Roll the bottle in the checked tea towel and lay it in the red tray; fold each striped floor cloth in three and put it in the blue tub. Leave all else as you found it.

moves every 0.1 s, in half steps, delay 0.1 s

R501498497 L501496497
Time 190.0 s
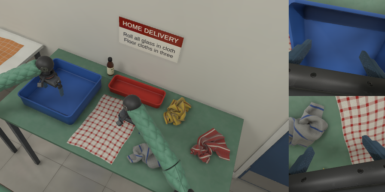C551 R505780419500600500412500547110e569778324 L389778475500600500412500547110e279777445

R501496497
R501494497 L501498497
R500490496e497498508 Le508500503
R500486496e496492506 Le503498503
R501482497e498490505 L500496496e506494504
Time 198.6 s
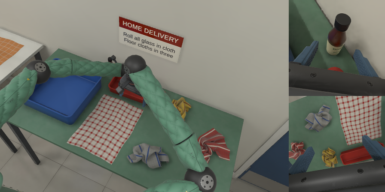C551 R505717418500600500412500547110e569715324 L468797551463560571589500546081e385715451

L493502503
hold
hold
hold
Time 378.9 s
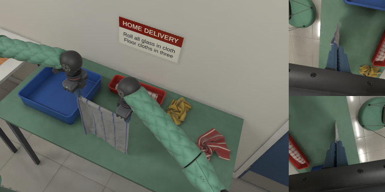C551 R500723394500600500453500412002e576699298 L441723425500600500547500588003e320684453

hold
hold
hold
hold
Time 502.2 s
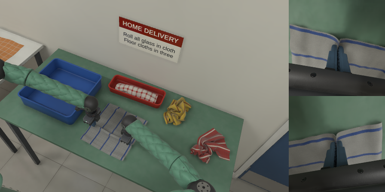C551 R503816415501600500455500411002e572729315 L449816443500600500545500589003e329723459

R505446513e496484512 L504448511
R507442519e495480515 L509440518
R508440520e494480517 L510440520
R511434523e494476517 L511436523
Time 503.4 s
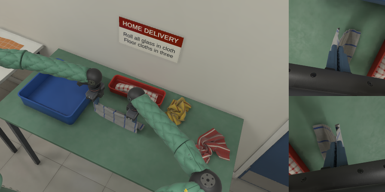C551 R510774428500600500455500411002e571710318 L455774456500600500545500589003e329702458

R501414514e488466520 L501414514
R499418513 L501416513
R498416512 L499418513
R496418512 L497418510
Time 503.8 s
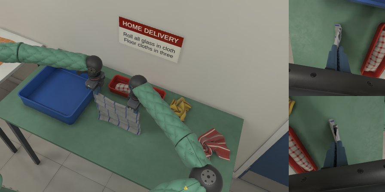C551 R511756431501600500455500411002e570702319 L456756459500600500545500589003e329695456

R494420513e484472524 L495420510e511472496
R488418518e480468531 L486418514e503468492
R476414520e474466538 L475416518e495472493
R463418525500498500500e468468549 L462416524500498500500e484478493
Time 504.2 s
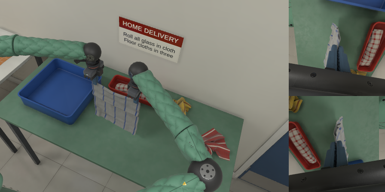C551 R509739435500600500455500411002e567695322 L454739462500600500545500589003e328687455

R454420531e464468555 L453420527e478480494
R447434534500498500500e461474560 L447436529500498500500e474488493
R445450535502498499500e460480561 L443450531e470496495
R444474533e463490558 L443472529e468506495
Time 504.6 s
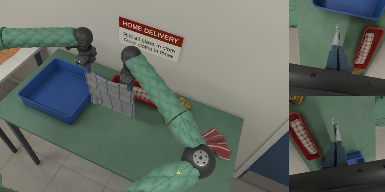C551 R500724442500600500456500410002e561686331 L445724469500600500544500590003e320681452

R444486533504500499500e463496558 L443486529502498499500e466510496
R440494534504498499500e459500559 L439494530504498499500e460514496
R437494536504498499500e457500560 L435494532504498499500e457516495
R431494538e452500564 L430494534504498499500e454516492
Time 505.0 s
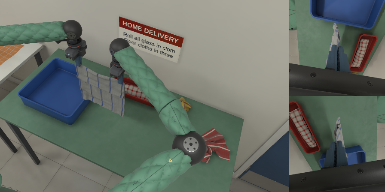C551 R487721450501600501457502410002e554683341 L432721476501600502543498590003e309682450

R427496537504498499500e448500565 L426494536504498500500e453516490
R424496541504498499500e443502568 L423494539504498500500e453518490
R424496541504498499500e440502567 L423494539e453520489
R422496542504498499500e438504565 L421496540504500499500e454520488
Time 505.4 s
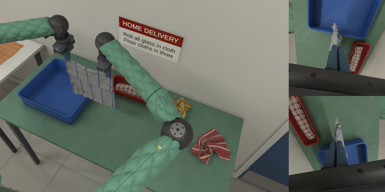C551 R471721459502600503458504409002e544681353 L415721485502600504542496591003e296684447

R426496540506500500500e436504562 L425496538504498499500e457518489
R426496540506500500500e434504562 L424494536504498499500e458518486
R428496537504498499500e433504559 L428494535e463518487
R432498535504498499500e432506557 L431496533504498500500e467518487
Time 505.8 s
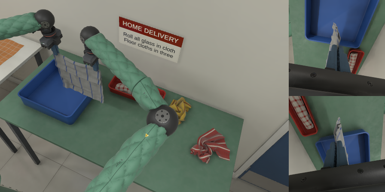C551 R455721469503600506459507409002e532679364 L399721494503600506541493591003e283687443

R432498535e431508555 L431496533504498500500e470518488
R435500532e434510550 L437498531e472518489
R437502531e432512551 L437502531502500499500e475518491
R437510531502500499500e431516549 L437510531e475520491
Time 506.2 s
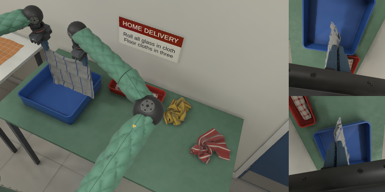C551 R440721477504600507460508409002e519678374 L384721502503600508540491591003e273690439

R435516532e428520548 L435514532e477520492
R435522532e427524548 L435520532e481522490
R441526530e431526542 L441524530e484522493
R449530524e438530539 L449528524e486522492
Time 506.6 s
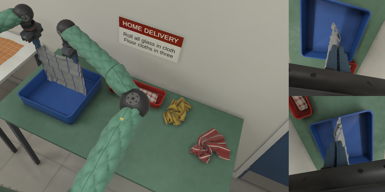C551 R426726485504600507459508409002e506680382 L370725510504600508540491591003e266694435

R458532519e445534535 L458530519
R470530512e458530525 L472530511
R485530506 L485530506
R494530500 L494530500
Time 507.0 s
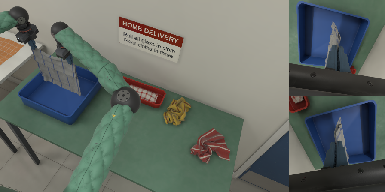C551 R418733490504600507460509409002e498684387 L362733514503600508540491591003e261698433

R497534499 L497532499
R497538497 L497536499
R497538497 L497538499
R499536498e485530512 L499536498
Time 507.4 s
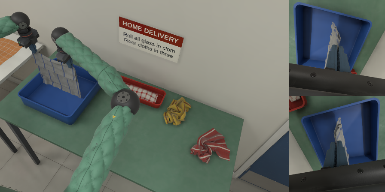C551 R416741490504600507460509409002e497688389 L361741515503600508540491591003e260701432

R501532497e484526513 L500530496
R500522496e487524510 L500520496
R500512496e483520511 L500512496
R502502495
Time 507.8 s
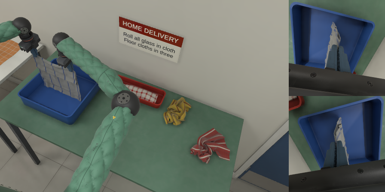C551 R416748490504600508460509409002e498692389 L360748515503600508540491591003e259703432

L501498497
L501496497
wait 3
R503496497 L502496495
R505496496 L504494494
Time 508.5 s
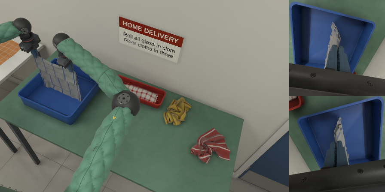C551 R416749490504600507460509409002e498692389 L360748515503600508540491591003e259704432

L504494494
hold
hold
hold
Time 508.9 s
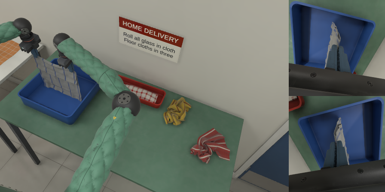C551 R417749490504600507460509409002e498692389 L361748515503600508540491591003e259704432

hold
hold
hold
hold
hold
R500496496
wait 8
R501500497 L501500497
R501506497 L501506497
R501514497 L501514497
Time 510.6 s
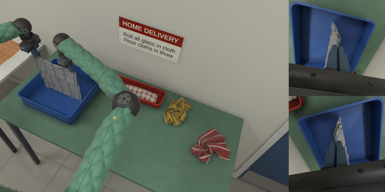C551 R417749490504600507460509409002e498692389 L361748515503600508540491591003e259704432

R501520497 L502518499
R504524499 L503522501e515502511
R505526502 L505524502
R505524507503500501500 L506522504502500499500
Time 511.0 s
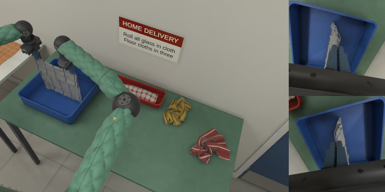C551 R417753490504600507460508409002e499695389 L361753515503600508540491591003e259705432

R506520509 L506520509
R508514516504500499500 L508514516504500499500
R513512521504500499500e472516515 L513512521504500499500
R514512525506500498500 L514512525504500499500
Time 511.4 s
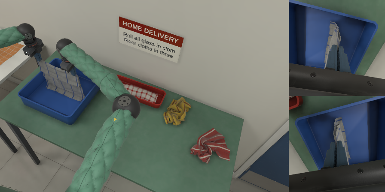C551 R418759493504600509460510409002e498698390 L362758518504599509540490591003e260706433

R514514525 L514514525506500498500
R514518525506500498500 L512516525506500498500
R514520525506500498500 L513518527506500498500
R513520527506500498500 L515520526506500498500
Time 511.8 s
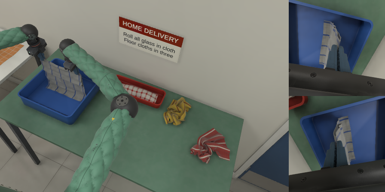C551 R421763499506599512460513409002e496700391 L365762524505599512540487591003e264707436

R513522527506500498500 L515522526506500498500
R512522525506500498500 L512522525506500498500
R515524526506500498500e465528516 L513524527506500498500
R515524526506500498500e462524517 L515522526506500498500
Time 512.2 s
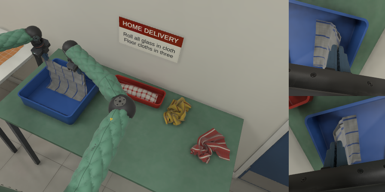C551 R424768506507599515460517410002e494704393 L368768530507599515540483590003e267709438

R514524525506500498500 L515522526506500498500
R514524525506500498500 L514524525506500498500
R514524525506500498500 L514524525506500498500e533510519
R514524525506500498500 L512522525506500498500
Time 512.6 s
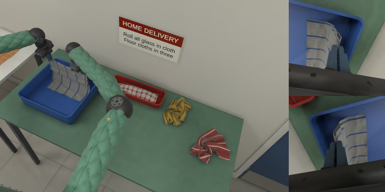C551 R427774512509598518460520410002e491707394 L371774537508598518540480590003e271711441

R513524523506500498500 L511522523506500498500
R511526523506500498500 L512524525506500498500
R511524523506500498500 L514526525506500498500
R512524525506500498500 L514524525506500498500
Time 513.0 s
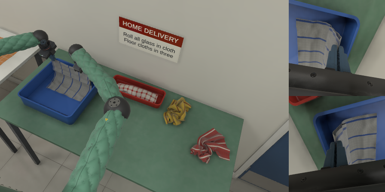C551 R430780518510597521461524411002e488711396 L373780543510597522539476589003e275712443

R514524525507500497500 L513524523506500498500
R513526523507500497500 L511524523506500498500
R513524521506500498500 L511524522506500498500
R510524520506500498500 L512522519506500498500
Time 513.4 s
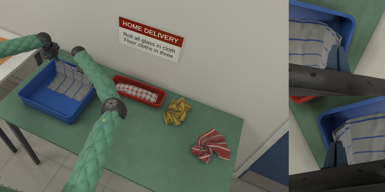C551 R432786524512596525461528412002e484715397 L376786549512596525539473588003e279715445

R510520515 L509520518506498498500e537516518
R508512510504500499500e457528511 L507510512
R506504504e459518510 L504504505
R502498499 L504498499
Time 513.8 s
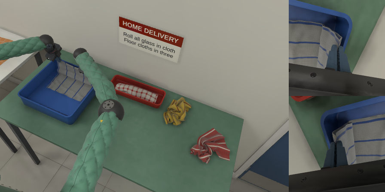C551 R434792528513595527462530413002e481719398 L378791553513595528538469587003e282716447

hold
hold
hold
hold
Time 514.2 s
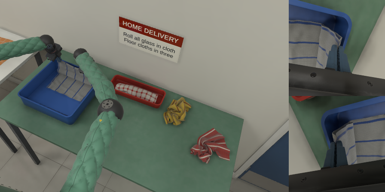C551 R434792529513595528462531413002e481718398 L378791554513595528538469587003e283717447

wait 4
R500494494 L500494494
R498492490 L498492490
R496490484498500501500 L496492484499500503500
R494488479494500502500 L492490480497502503500
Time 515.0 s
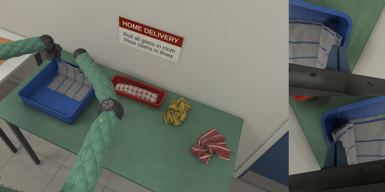C551 R434792528513595528462531413002e481718398 L378791553513595528538469587003e282716447

R492490473494500502500 L490492476494502502500
R491494471495500504500 L489496472493500503500
R491502471495500504500 L491502471
R491508471 L492506473
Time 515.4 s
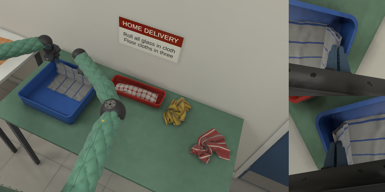C551 R432790524511596525461527412002e484717397 L376790548511596524539473588003e280716446

R488516470498500501500 L489514472498500501500
R489518472498500501500 L489518472
R491520471497500499500 L489520472
R492518473e483514505 L492520473501500502500
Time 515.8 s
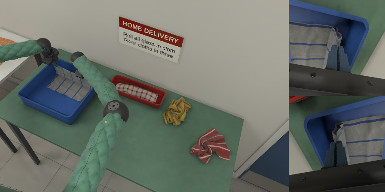C551 R430794518510597523461525411002e487719396 L373794543510597523539475589003e276717444

R492520473500502496500e483516505 L492520473503500503500e501508504
R492520473502502495500e484522504 L491522471503498503500
R489524472502500495500e484526504 L489522472503498503500
R490522474500500496500e481524505 L490524474503498503500
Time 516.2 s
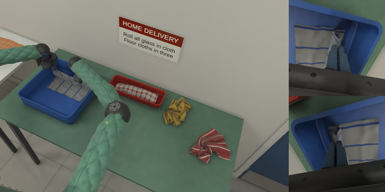C551 R428799513513597523461526412002e489719396 L371799538509597525539474588003e272718442

R490524474500502496500e479522506 L490524474505500502500
R490524474500502496500e479522506 L490522474505500502500
R491524471502500495500e484518504 L492522473505500502500
R491524471504500494500 L491524471505498502500
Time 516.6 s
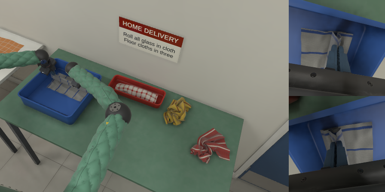C551 R425805508517596523461528412002e490720395 L369805533507596528539472588003e269719440

R492522473504502494500 L491524471507498502500
R489522472502502495500 L490522474507498502500
R492522473502502495500 L490520474506500500500
R492522475504500494500 L490520474506500500500
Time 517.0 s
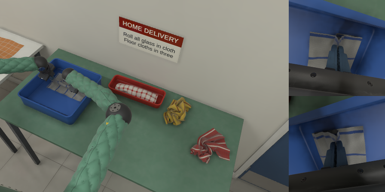C551 R423811503521595525462531413002e490721395 L367811528505595532538468587003e265721438

R492518475504500494500 L492518475507498502500
R493512477503502497500 L496512478505498502500
R494512479501502497500 L494510479505498502500
R494512479502502495500 L492510480
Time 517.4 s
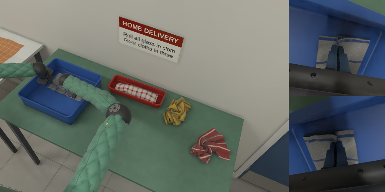C551 R421815498524593527462535414002e490721395 L365815523504593536538465586003e262723436

R493508481 L493508483504500500500
R494504485501500497500 L494504485504500500500
R497500488501500497500 L497502488
R499498492e481506505 L499500492501500502500
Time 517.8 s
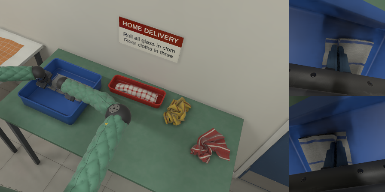C551 R420818495527592528463537415002e490722395 L363818520503592539537462585003e260724434

hold
hold
hold
L501494497
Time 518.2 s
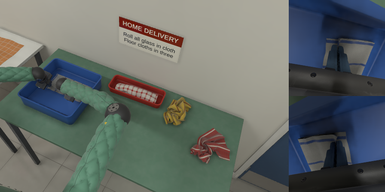C551 R419818494528592528463537415002e489721395 L363818519503592539538463585003e260723434

hold
hold
R500496494500500500514 L500494494502500499514
R498494490500500500512 L498494490502500499512
R497494486 L495494487
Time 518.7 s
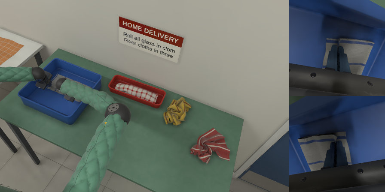C551 R419818494528592528463537415002e489721395 L363818519503592540538462585005e260723434

R494494485502500499508 L494492485500498500504
R493494483 L495492483
R495492483500500500512 L495494483501500502512
R495494483 L493494483
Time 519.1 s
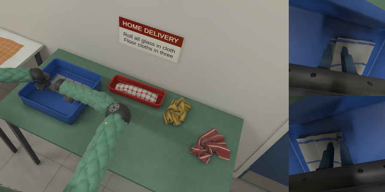C551 R418818491528592529463538415021e490720395 L362817516503592540537462585021e258723432

R495494483500500500504 L496494484500500500504
R497496486 L497494486
R497494488 L497494488
R496492484498500501500 L497492486498500501500
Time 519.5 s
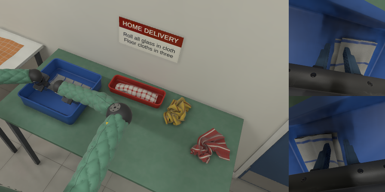C551 R417817488528592529463538415030e491720395 L360817513502592540537462585031e256723431

R493488481497500503506 L493486481496502500506
R492478480496500506500 L491474478494502500500
R493466477494498507500e503494501 L490464476491502499500
R493454477491498510500 L493452477487502499500e500488500
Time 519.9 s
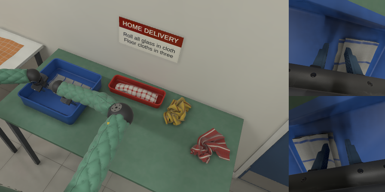C551 R415815485526593527462535414036e493719394 L359815510503593538538464585037e253722429

R496446480487498511503 L491444482483502500503e504480505
R500434483486500514500 L492432486481502501500e507480506
R500430485488500513500 L493430488482500503500
R500430489489498511500 L494432491486500501500
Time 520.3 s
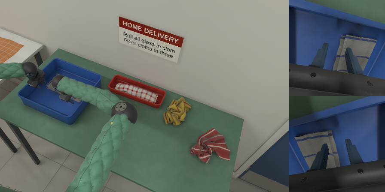C551 R414805481518596519461525411039e498714392 L357804507503596527539474588040e251718427

R501448491492498507500 L496448495489502500500
R500470496 L497470497494502500500
R500488496498500501500
R501498497
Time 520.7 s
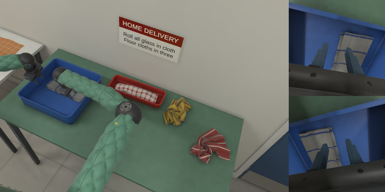C551 R414793480512598514460518410039e501711391 L356793506503598519540482590040e250716426

hold
R502496495
R508490493 L508490493498498501500
R515484490499500503500 L515482490496498500500
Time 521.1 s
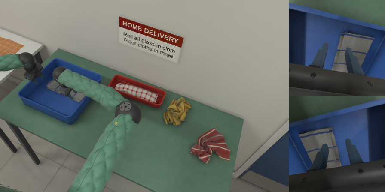C551 R414794480512598513460517410039e501711391 L356793506503598518540482590040e250716426

R528472485495500504500 L529470486494498500500
R543462479492500507500e529498486 L543460483491498499500
R556452474490500508500e539494480 L556450478487496499500
R564450471490500508500e544494476 L561450476485494500500
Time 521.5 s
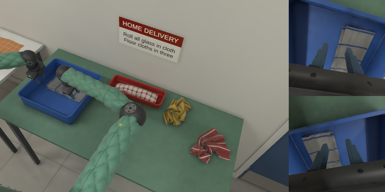C551 R420789477510599510460513409039e508709387 L362788504503599514538486591040e254714429

R567454467488500509500e549498472 L567454474485494500500e559484541
R568464465488500509500e550504469 L569464473487496499500e556486538
R572474465492500507500e550508468 L571476472488496498500e559494541
R577484466493500505500e553510464 L575488473490494497500e563500540
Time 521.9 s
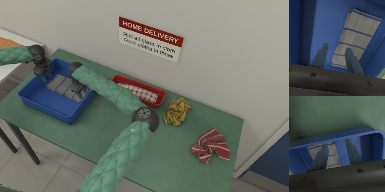C551 R434780471503600503460504409039e521706380 L375779499503600503535496594040e263711436

R582490463e552508462 L581494472494492496500e565500539
R586492462e554508457 L584498473499490496500e564504537
R590492460500502500500e554506453 L584498473501492497500e566502536
R593492457e557504448 L587498470501492497500e570504537
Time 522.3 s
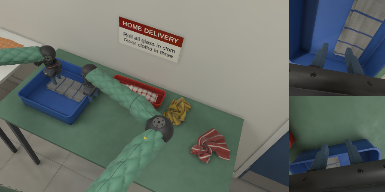C551 R451778464501600500460500409039e534705369 L392778494505600499529500596040e274710442

R596492456e554506446 L592498470499492496500e572506536
R597492457e552506445 L592500470499492496500e576506535
R597494457e550508442 L594498472500492496500e585502535
R598494455500502500500e549508440 L594498472500490496500e588502532
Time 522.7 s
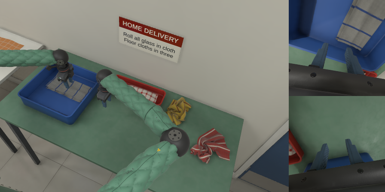C551 R472777455501600500459500409039e548704355 L412778488507600499524500597040e287709449

R598494455e547508439 L596498471499490496500e585506529
R602494453e544508437 L597498468499492496500e593508528
R600494454e540510439 L598498470501492497500e591508524
R598494455500502500500e538512438 L599500472501492497500e599510523
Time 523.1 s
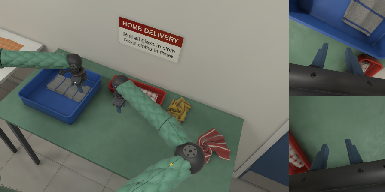C551 R493776446500600500458501409039e560704339 L432779482510600499517500599040e304709454

R598494455e534510439 L600500471500492496500e598508519
R596498456e530512441 L599502472499492496500e599512517
R591496458e526510447 L595500473499492496500e597512511
R589496459e523508448 L595502473500490496500
